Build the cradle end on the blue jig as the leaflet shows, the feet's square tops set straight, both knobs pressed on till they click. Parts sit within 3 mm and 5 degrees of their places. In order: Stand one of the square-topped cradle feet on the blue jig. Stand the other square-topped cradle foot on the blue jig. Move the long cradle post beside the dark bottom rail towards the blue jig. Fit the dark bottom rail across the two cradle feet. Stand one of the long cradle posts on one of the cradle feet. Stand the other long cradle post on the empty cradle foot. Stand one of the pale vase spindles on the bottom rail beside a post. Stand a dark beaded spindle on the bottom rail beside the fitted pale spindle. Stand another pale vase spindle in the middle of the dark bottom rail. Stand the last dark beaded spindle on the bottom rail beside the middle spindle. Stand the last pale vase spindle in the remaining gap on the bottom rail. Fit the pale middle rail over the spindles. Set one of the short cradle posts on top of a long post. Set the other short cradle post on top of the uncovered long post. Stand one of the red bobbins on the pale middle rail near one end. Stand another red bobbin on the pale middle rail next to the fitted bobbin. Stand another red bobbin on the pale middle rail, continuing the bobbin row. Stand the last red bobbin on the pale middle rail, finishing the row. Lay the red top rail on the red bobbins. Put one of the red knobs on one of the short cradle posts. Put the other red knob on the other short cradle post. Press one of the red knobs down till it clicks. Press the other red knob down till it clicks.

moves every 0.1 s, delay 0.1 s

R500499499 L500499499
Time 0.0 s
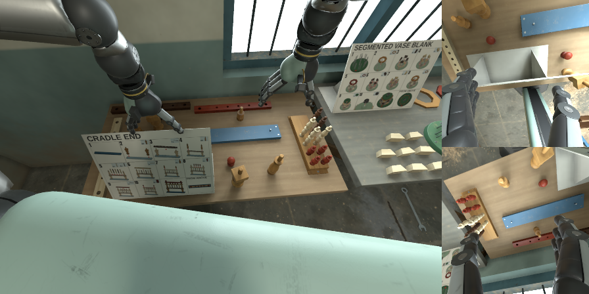C560 R551599350500600500401500513126t500425645i523574647m500574647r477574647e597506294 L448611330500600500599500487126t500576645i523426647m500426647r477426647e385515300 E508560

R497503494500498500500t500503500i500496500m500496500r500496500 L497496504500499500500t500496500i500504500m500504500r500504500
R491508486500496500500t500507500i500493500m500493500r500493500 L493491512500497500500t500493500i500507500m500507500r500507500
R484514477500493500500t500510500i500490500m500490500r500490500 L487493523500494500500t500490500i500510500m500510500r500510500
R478520470500491501500t500511500i500490500m500490500r500490500 L481500534501491501500t500489500i500510500m500510500r500510500
R474523466500490501500t500509499i500490499m500490499r500490499 L478509539500490501500t500490500i500511500m500511500r500511500
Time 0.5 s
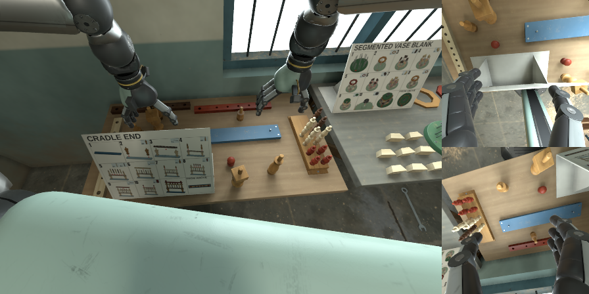C560 R546604343501600500400501505114t500433646i523565647m500565647r477565647e598507295 L443609338500600500600500493115t500568645i523435647m500435647r477435647e385515300 E508560

R474524466500489501500t500507499i500489499m500489499r500489499e494507508 L478516540500490501500t500492500i500511500m500511500r500511500
R473524465500488501500t500506500i500489500m500489500r500489500 L478520540501490501500t500494500i500511500m500511500r500511500
R473524463500488501500t500506500i500489500m500489500r500489500 L478522540501490501500t500494500i500511500m500511500r500511500
R474524464500489501500t500507500i500489500m500489500r500489500 L479521538501490501500t500494500i500511500m500511500r500511500e513510516
R474525464500489501500t500508500i500495500m500495500r500495500 L478521539501490501500t500493499i500504500m500504500r500504500e515512517
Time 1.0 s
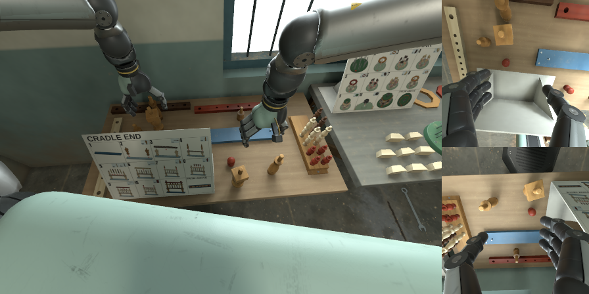C560 R531618324499600500401500484089t500442645i523549647m500549647r477549647e595512299 L431619359498600499599502512088t500557646i523451647m500451647r477451647e388521306 E508560

R474524465500489501500t500509500i500495500m500495500r500495500 L479521538501490501500t500492499i500504500m500504500r500504500e513521518
R476523467500489501500t500510500 L481522535501491500500t500491500i500503500m500503500r500503500
R482522474500492501500t500499500i500499500m500499500r500499500 L486521527501493500500t500501500i500501500m500501500r500501500
R490520484499496500500t500503500i500496500m500496500r500496500 L492518516501496501500t500497500i500504500m500504500r500504500
R496514492499498500500t500500499i500499500m500499500r500499500 L497513506501498501500t500500499i500501500m500501500r500501500
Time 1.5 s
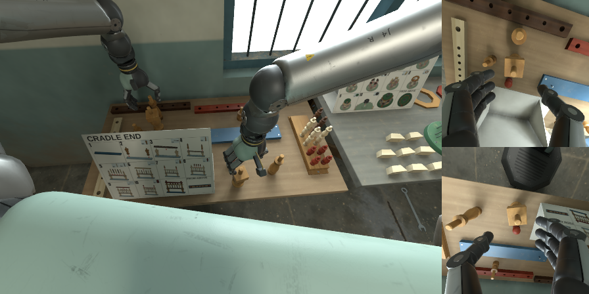C560 R519631308499600500406499467075t500451645i523543647m500543647r477543647e584518306 L421631377498600499596502527076t500550645i523456647m500456647r477456647e395530314 E508560

Rt500505499 Lt500495500i500502500m500502500r500502500
R501500498t500505500 Lt500495500e500505501
Rt500506500i500497500m500497500r500497500e500497499 Lt500495500i500503500m500503500r500503500
Rt500501500i500501500m500501500r500501500 Lt500489499i500506499m500506499r500506499
Rt500501500i500501500m500501500r500501500 Lt500498500i500499500m500499500r500499500
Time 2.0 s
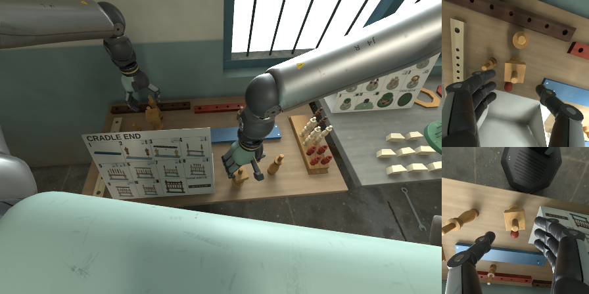C560 R518633308499600499406498466067t500456645i523541647m500541647r477541647e582521308 L420633378497600499596503528068t500545645i523459647m500459647r477459647e396532316 E508560

Li500498500m500498500r500498500
Rt500501500
hold
R502499498 L502497498
hold
hold
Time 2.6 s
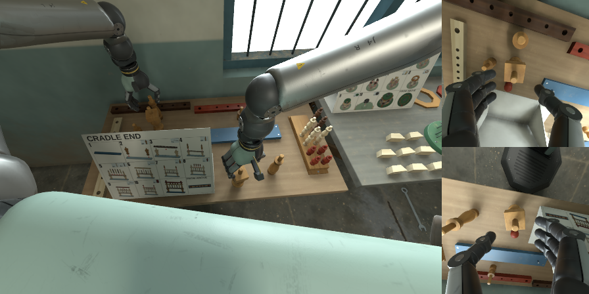C560 R519633307499600499406498466068t500456645i523542647m500542647r477542647e582520308 L420633378497600499596503528067t500543645i523458647m500458647r477458647e396532315 E508560

hold
R500509500501500500500 L499508499
R500518500 L497517499500501500500e501515504
R500523500 L498523499e500520504
R500523500500501501500 L499524499e501519504
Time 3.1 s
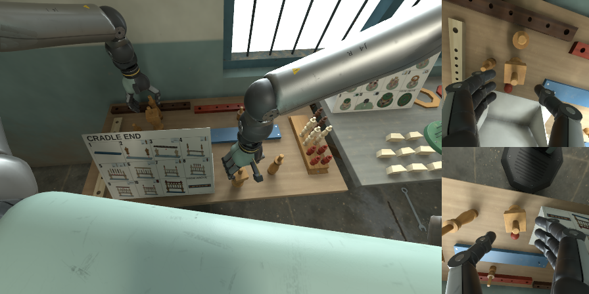C560 R519637308499600500406499466068t500456645i523542647m500542647r477542647e581523309 L420637378497600499596503528067t500543645i523458647m500458647r477458647e396535316 E508560

R501524499 L501523499
R501524498 L501523498
R501522498 L501521499
R500517499 L501517498
R500510499 L501509499
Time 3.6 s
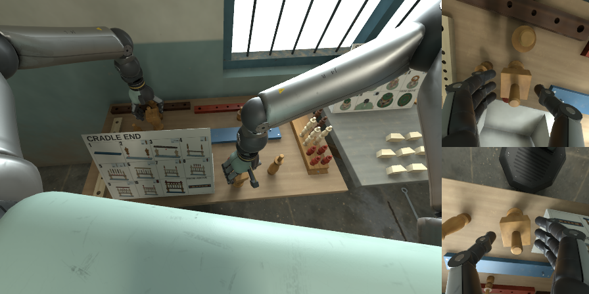C560 R519650308498600500406498467068t500456645i523542647m500542647r477542647e579533312 L419650378497600499596503528067t500543645i523458647m500458647r477458647e397543318 E508560

hold
hold
L501499498
R501499499
hold
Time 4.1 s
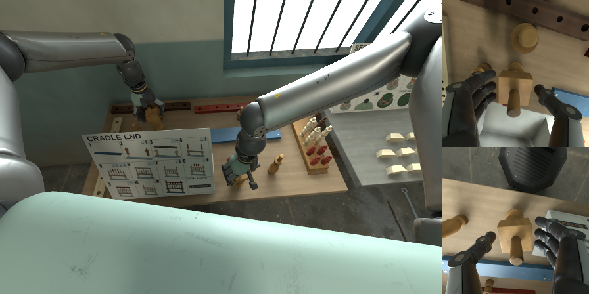C560 R519653308498600500406498467068t500456645i523542647m500542647r477542647e578535313 L419653378497600499596503527067t500543645i523458647m500458647r477458647e397545318 E508560

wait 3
Lt500488500i500508500m500508500r500508500
hold
Li500508500m500508500r500508500
Li500507500m500507500r500507500
Lt500497500
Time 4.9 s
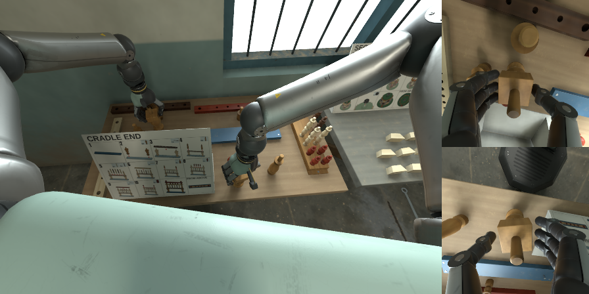C560 R519653308498600500406498467068t500456645i523542647m500542647r477542647e578535313 L419653378497600499596503527051t500534645i523465647m500465647r477465647e397545318 E508560

Lt500495499i500507499m500507499r500507499
Lt500492498i500508499m500508499r500508499
Lt500490498i500508499m500508499r500509499
Lt500487497i500508499m500508499
Lt500484496i500508498m500509498r500509498
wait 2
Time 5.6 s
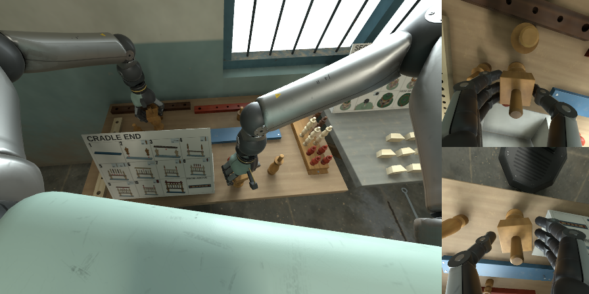C560 R519653308498600500406498467068t500456645i523542647m500542647r477542647e578535313 L419653378497600499596503527047t500534645i523470647m500470647r477469647e397545318 E508560

Rt500512500i500492500m500492500r500492500
hold
Rt500511500
Ri500493500m500493500r500493500
Rt500504500i500494500m500494500r500494500
Rt500505500m500494500r500493500
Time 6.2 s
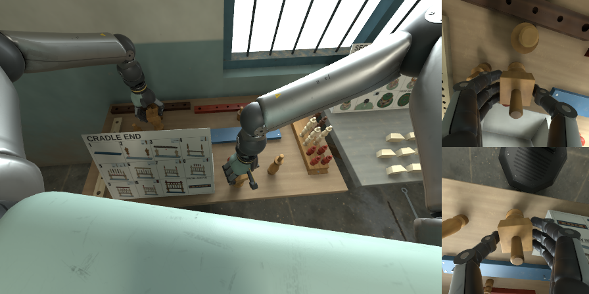C560 R519653308498600500406498467049t500466645i523534647m500534647r477534647e578535313 L419653378497600499596503527047t500534645i523470646m500470647r477469647e397545318 E508560

Rt500507499i500493500m500493500r500493500
Rt500510498i500493499m500493499r500493499
Rt500513498i500492499m500492499r500492499
Rt500516496i500492498m500491498r500491498
Ri500491498
hold
R501498499 L501497499
R502487500 L502488498
R505477505 L506477497500501500500
R513477518501502500500e515480492 L520475494500502500500
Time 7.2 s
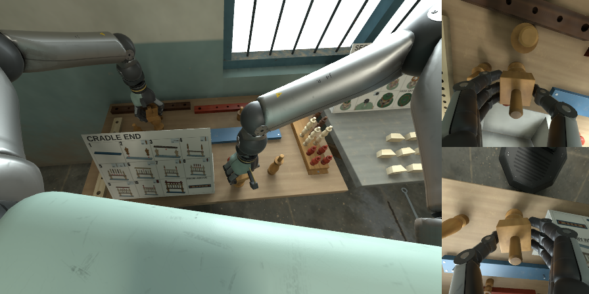C560 R519651308498600500406498467047t500466645i523531647m500531647r477531647e579534312 L420651378497600499596503527047t500534645i523470646m500470647r477469647e397544318 E508560

R523483531500504500500e520484490 L535479489500503500500
R529488541500505500500e523490490 L545484486500505500500
R531491544500505500500e521495491 L549487486500505500500
R530492544500505500500e516497493 L549488486500505500500
R530492544501505500500e513498494 L549489485500505500500
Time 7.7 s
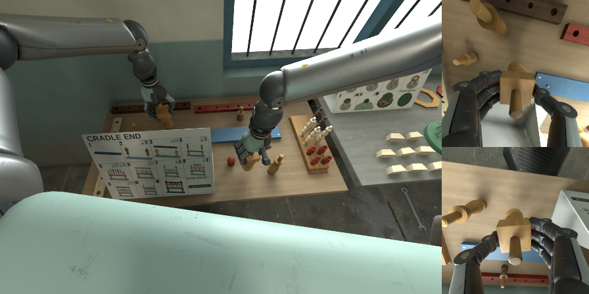C560 R530642325498600500404498473047t500466645i523531647m500531647r477531647e589527307 L437641373497600500598503521047t500534645i523470646m500470647r477469647e400538319 E508560

R530492543501505500500e509499496 L548489485500505500500
R530491543501505500500 L547490484499505500500
R530492543501504500500e506509500 L543492486499504500500
R530492544500505500500e501512503 L535498489500503500500
R531493543500505500500 L522506493500502499500
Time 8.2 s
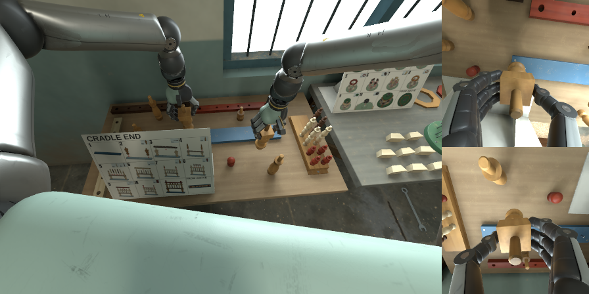C560 R546638349498600501402498482047t500466645i523531647m500531647r477531647e595527305 L462637366497600500599503512047t500534645i523470646m500470647r477469647e412536325 E508560

R529492543501505499500 L510512496
R525494538501504499500e490514508 L502509498
R520498531501503500500
R514508518500502500500 L500499498
R507513509
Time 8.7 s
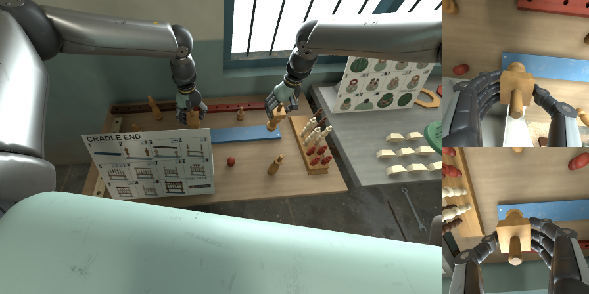C560 R560636371498600500401498490047t500466645i523531647m500531647r477531647e592533308 L468641365498600500599502510047t500534645i523470646m500470647r477469647e416538326 E508560

R502510502501501500500
hold
hold
hold
hold
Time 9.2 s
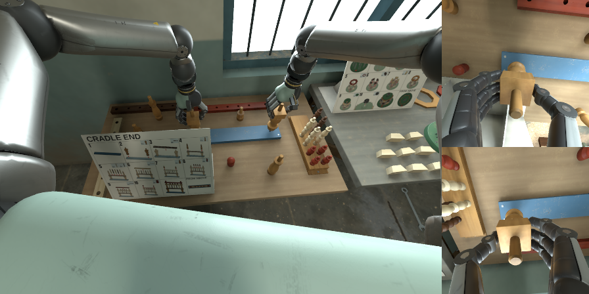C560 R562641373497600501400498491047t500466645i523531647m500531647r477531647e590536309 L468641365498600500599502510047t500534645i523470646m500470647r477469647e416538326 E508560

hold
R499498498 L499499499
hold
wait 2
R500503498500500499500 L499503499500501501500
R500508498 L498507500
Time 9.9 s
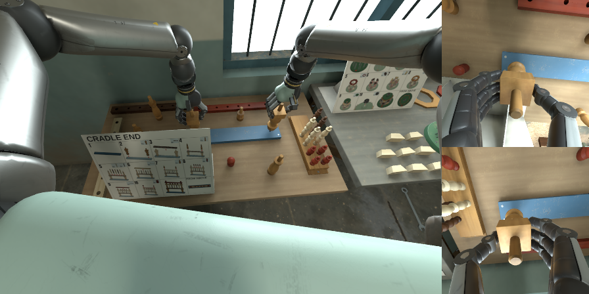C560 R562640373498600501400498491047t500466645i523531647m500531647r477531647e590536309 L468641365498600500599502510047t500534645i523470646m500470647r477469647e416538326 E508560

R500510499 L498509500
R500509499 L499509499
R500510498 L500510499
R500511498 L500510499
R500506499 L500506499
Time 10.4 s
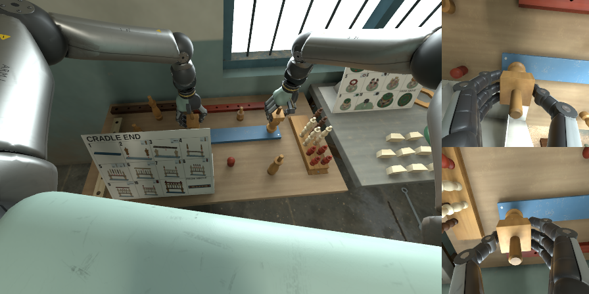C560 R562646373498600501400499491047t500466645i523531647m500531647r477531647e589540310 L468646365497600499600503509047t500534645i523470646m500470647r477469647e417541327 E508560

R500501499 L500501499
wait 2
Rt500508499i500499500m500499500r500499500 Lt500492498i500501500m500501500r500501500
Rt500499500i500499500m500499500r500499500 Lt500499500i500501500m500501500r500501500
R500499499i500501500m500501500r500501500 L500499499t500501500i500499500m500499500r500499500
Rt500499500
Rt500499500i500501500m500501500r500501500 Lt500501500i500499500m500499500r500499500
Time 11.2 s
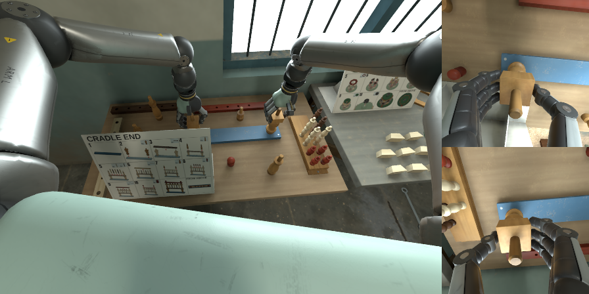C560 R562648374498600501400499491050t500464645i523532647m500532647r477532647e589541310 L467648365497600499599503510050t500536645i523468647m500468647r477468647e417542327 E508560

R500498498i500501500m500501500r500501500 L500497499t500501500i500499500m500499500r500499500
R500490498t500495500i500505500m500505500r500505500 L500487498t500505500i500495500m500495500r500495500
R500479499t500491500i500508500m500508500r500508500 L500474498t500509500i500491500m500491500r500491500
R500468498t500493500i500508500m500508500 L498461500t500507500i500492500m500492500r500492500
R501462496t500496500 L493455502t500504500e496474494
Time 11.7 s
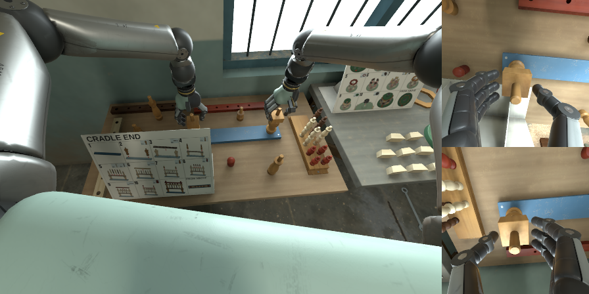C560 R562642373498600501400499491060t500459646i523537647m500537647r477538647e590538309 L468641365497600500600503509061t500541645i523463647m500462647r477462647e416539326 E508560

R501466487 L479465512499497500500t500501500
R502476478499499499500 L464481521499495500500
R502488476 L455494527500493500500
R501496480499500499500 L454501528500493500500
R501499488 L453503529500493501500
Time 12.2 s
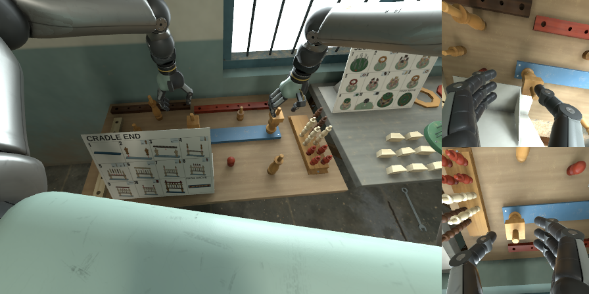C560 R563629365499600501400499490066t500457645i523541647m500541647r477540647e597529305 L451628375497600499598503518066t500543645i523459647m500459647r477459647e410531323 E508560

L455503528501494501500
L454503528501494501500
L455503527500494501500
L456503526501494501500
L460504524501494501500
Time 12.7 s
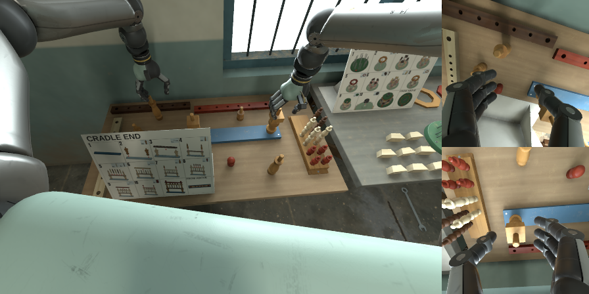C560 R563629363500600500400500491066t500457645i523541647m500541647r477540647e599528304 L426630390497600498596504529066t500543645i523459647m500459647r477459647e409535323 E508560

L471508517501496501500
L484512510501498501500
L493509503
L499502500
hold
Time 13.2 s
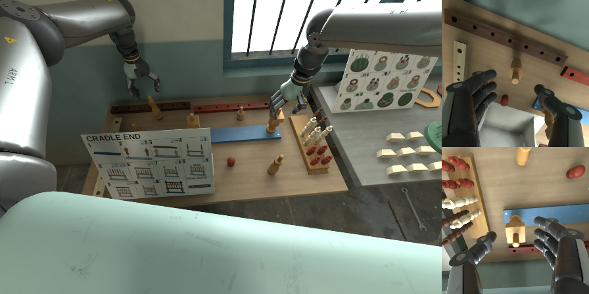C560 R563629363500600500400500491066t500457645i523541647m500541647r477540647e598528303 L415635397496600498594504534066t500543645i523459647m500459647r477459647e415541326 E508560

hold
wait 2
L501499497
R501500498
L501499497
hold
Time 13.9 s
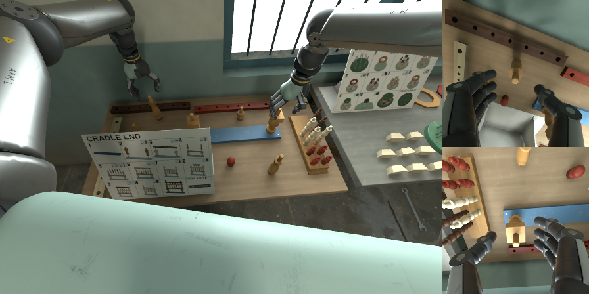C560 R563629363500600500400500491066t500457645i523541647m500541647r477540647e599528303 L415635397496600499594504534066t500543645i523459647m500459647r477459647e415541326 E508560

hold
hold
L501510498500499500500t500497500i500503500m500503500r500503500
L500520498t500495500i500505500m500505500r500505500
L500527498
L500526499500500500500t500495500i500504500m500504500r500504500
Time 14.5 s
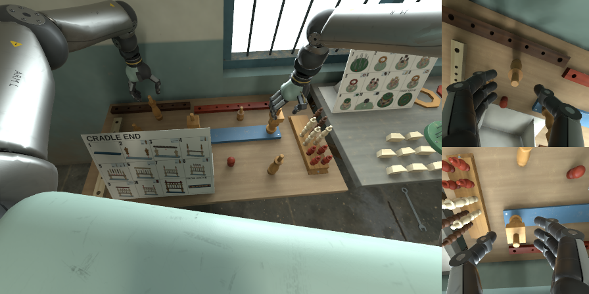C560 R563629363500600500400500491066t500457645i523541647m500541647r477540647e599528304 L415639397496600498594505535063t500541645i523461647m500461647r477461647e415544327 E508560

L501524498t500496500
L501521498t500499500
L500512497t500497500i500502500m500502500r500502500
Lt500499500i500501500m500501500r500501500
hold
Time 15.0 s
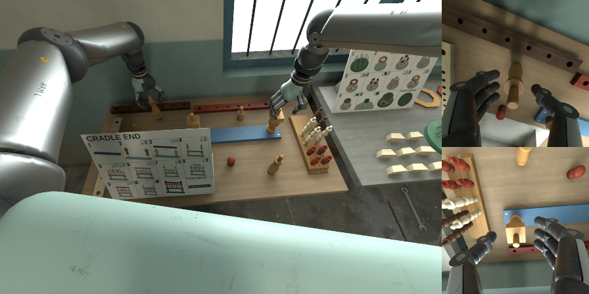C560 R563629363500600500400500491066t500457645i523541647m500541647r477540647e599528303 L415652397496600498594505535055t500537645i523465647m500465647r477465647e418552328 E508560

hold
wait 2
Lt500490500i500505501m500505501r500505501
hold
Li500505501m500505501r500505501
Li500506500m500506500r500506500
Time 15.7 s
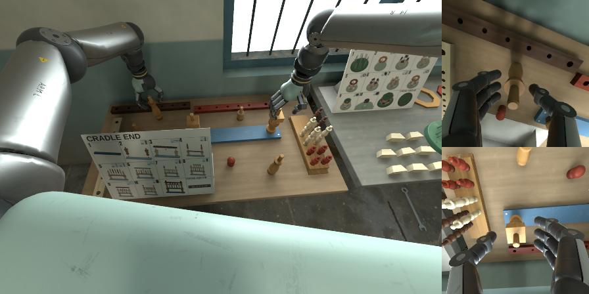C560 R563629363500600500400500491066t500457645i523541647m500541647r477540647e599528303 L415651397496600498594505535045t500531645i523468647m500468648r477468648e418552328 E508560

Li500506500m500507500r500507500
Li500506500m500507500r500507500
Li500506500m500507500r500507500
Li500506499m500507499r500507499
Lt500498499i500507499m500508498r500507499
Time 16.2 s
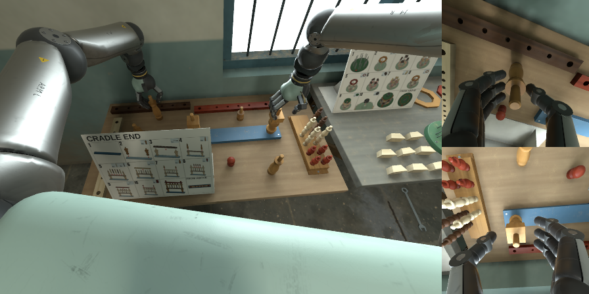C560 R563629363500600500400500491066t500457645i523541647m500541647r477540647e599528303 L415651397496600498594505535034t500527645i523476648m500476648r477477648e418552328 E508560

Li500507499r500507498
Lt500496498i500506500r500507499
Lt500494498i500506499r500506499
L501497498t500493497i500506499r500506499
L502487497t500492498i500507499r500506499
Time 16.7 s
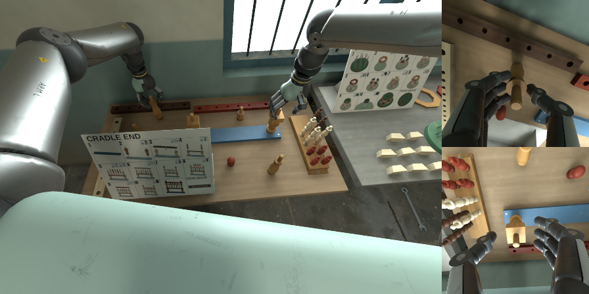C560 R563629363500600500400500491066t500457645i523541647m500541647r477540647e599528303 L415652397496600498594505535032t500527645i523485647m500478648r477486646e418552328 E508560

L504478493e494490497
L513477482e479487494
L524480470501500499500
L530484463t500500501i500507497r500506498
L531488462t500501501i500509496r500507498
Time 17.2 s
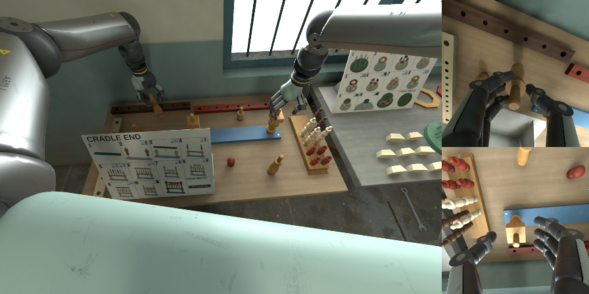C560 R563630363500600500400500491066t500457645i523541647m500541647r477540647e599529303 L421644390496600499594504535031t500526644i523490646m500477648r477492645e407546323 E508560

L529494466501501500500t500500501
L524499472i500508496r500507497
L516507481t500493500i500507497
L508512490t500490498r500503498
L502510496
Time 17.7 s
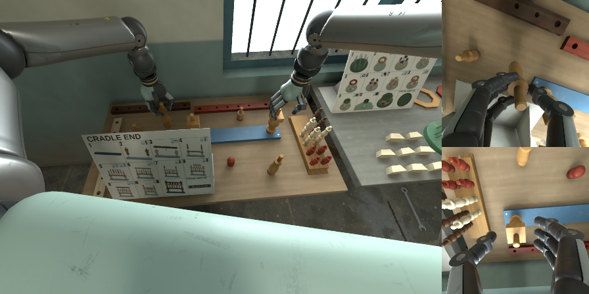C560 R563630363500600500400500491066t500457645i523541647m500541647r477540647e598529304 L434642375496600501594503534032t500530646i523497643m500481647r477498643e398544319 E508560

R500499499
hold
Lt500494497i500497501r500495502
Lt500493497i500496502r500493503
Lt500492496i500495502r500492503
